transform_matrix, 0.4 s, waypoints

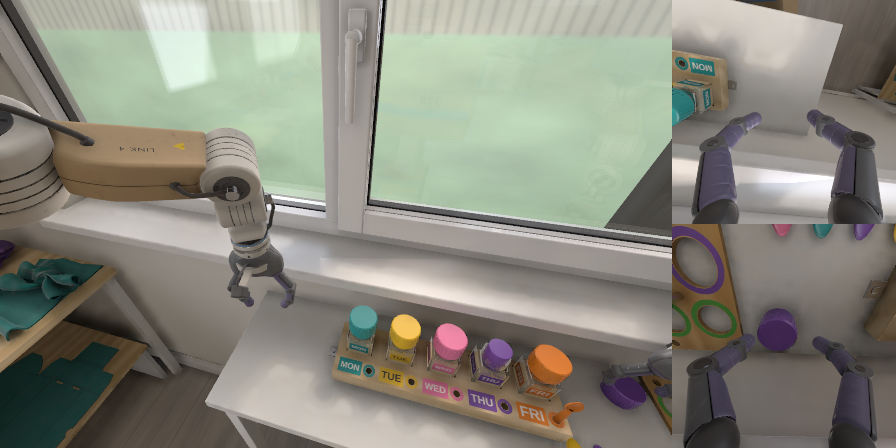R 358 -569 67, 16 -3 -99, 21 98 0, 68, tips 0 -42 146, 0 42 147. L 436 156 183, 0 0 -100, 0 100 0, 54, tips 0 35 146, 0 -35 147. Base. Camera 107 1 639, 79 4 -61, 5 -100 0
right matrix: -0.966 0.206 0.156 0.358 0.203 0.978 -0.035 -0.569 -0.160 -0.002 -0.987 0.067; gripper: 0.068; thumb: 0.000 -0.042 0.146; index: 0.000 0.042 0.147
left matrix: -1.000 -0.002 0.000 0.436 -0.002 1.000 0.000 0.156 0.000 0.000 -1.000 0.183; gripper: 0.054; thumb: 0.000 0.035 0.146; index: 0.000 -0.035 0.147
base: 0.000 0.000 0.000

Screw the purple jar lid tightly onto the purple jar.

right matrix: -0.965 0.207 0.162 0.358 0.203 0.978 -0.037 -0.573 -0.167 -0.003 -0.986 0.058; gripper: 0.069; thumb: 0.000 -0.043 0.146; index: 0.000 0.043 0.147
left matrix: -1.000 -0.002 0.000 0.436 -0.002 1.000 0.001 0.156 0.000 0.001 -1.000 0.183; gripper: 0.053; index: 0.000 -0.035 0.146
